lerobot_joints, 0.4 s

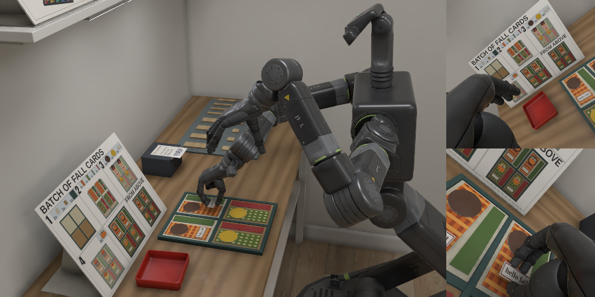R joints 85 -16 -90 68 42 -85 85, 500 202 846, 1 -1 -100, 100 2 1, 16, tips 14 29 124, 24 60 125, 6 60 125, -10 43 56, -22 42 51. L joints 120 83 -63 110 94 -104 26, 360 423 1167, 0 0 -100, -100 0 0, 96, tips 15 12 123, 21 -106 124, 4 -106 125, -13 -107 122, -28 -104 102. Torso joints 233. Base. Camera 109 1453 1725, 24 -85 -47, -97 -25 -3
{"right_j1.pos": 84.7, "right_j2.pos": -15.7, "right_j3.pos": -89.9, "right_j4.pos": 68.0, "right_j5.pos": 42.0, "right_j6.pos": -84.9, "right_j7.pos": 84.7, "right_grip.pos": 16, "right_thumb_x.pos": 14.1, "right_thumb_y.pos": 29.4, "right_thumb_z.pos": 124.3, "right_index_x.pos": 23.5, "right_index_y.pos": 60.0, "right_index_z.pos": 124.9, "right_middle_x.pos": 6.0, "right_middle_y.pos": 59.8, "right_middle_z.pos": 125.3, "right_ring_x.pos": -9.8, "right_ring_y.pos": 43.0, "right_ring_z.pos": 55.8, "right_little_x.pos": -22.1, "right_little_y.pos": 42.0, "right_little_z.pos": 50.9, "left_j1.pos": 120.1, "left_j2.pos": 83.4, "left_j3.pos": -62.9, "left_j4.pos": 109.8, "left_j5.pos": 93.6, "left_j6.pos": -104.3, "left_j7.pos": 26.4, "left_grip.pos": 100, "left_thumb_x.pos": 15.1, "left_thumb_y.pos": 12.0, "left_thumb_z.pos": 123.1, "left_index_x.pos": 21.1, "left_index_y.pos": -105.7, "left_index_z.pos": 124.2, "left_middle_x.pos": 4.0, "left_middle_y.pos": -106.2, "left_middle_z.pos": 125.3, "left_ring_x.pos": -12.5, "left_ring_y.pos": -106.9, "left_ring_z.pos": 121.6, "left_little_x.pos": -28.1, "left_little_y.pos": -104.4, "left_little_z.pos": 102.2, "t1.pos": 233.0, "forward.pos": 0.0, "left.pos": 0.0, "turn_left.pos": 0.0}

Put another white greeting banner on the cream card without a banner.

{"right_j1.pos": 83.0, "right_j2.pos": -15.9, "right_j3.pos": -90.9, "right_j4.pos": 67.1, "right_j5.pos": 40.5, "right_j6.pos": -83.4, "right_j7.pos": 85.1, "right_grip.pos": 18, "right_thumb_x.pos": 14.0, "right_thumb_y.pos": 28.1, "right_thumb_z.pos": 124.4, "right_index_x.pos": 23.4, "right_index_y.pos": 61.6, "right_index_z.pos": 124.9, "right_middle_x.pos": 6.1, "right_middle_y.pos": 61.3, "right_middle_z.pos": 125.3, "right_ring_x.pos": -9.9, "right_ring_y.pos": 43.2, "right_ring_z.pos": 55.7, "right_little_x.pos": -21.5, "right_little_y.pos": 41.6, "right_little_z.pos": 50.9, "left_j1.pos": 120.1, "left_j2.pos": 83.4, "left_j3.pos": -62.9, "left_j4.pos": 109.8, "left_j5.pos": 93.6, "left_j6.pos": -104.3, "left_j7.pos": 26.4, "left_grip.pos": 100, "left_thumb_x.pos": 15.1, "left_thumb_y.pos": 12.0, "left_thumb_z.pos": 123.1, "left_index_x.pos": 21.1, "left_index_y.pos": -105.7, "left_index_z.pos": 124.2, "left_middle_x.pos": 4.0, "left_middle_y.pos": -106.2, "left_middle_z.pos": 125.3, "left_ring_x.pos": -12.5, "left_ring_y.pos": -106.9, "left_ring_z.pos": 121.6, "left_little_x.pos": -28.1, "left_little_y.pos": -104.4, "left_little_z.pos": 102.2, "t1.pos": 233.1, "forward.pos": 0.0, "left.pos": 0.2, "turn_left.pos": 0.0}
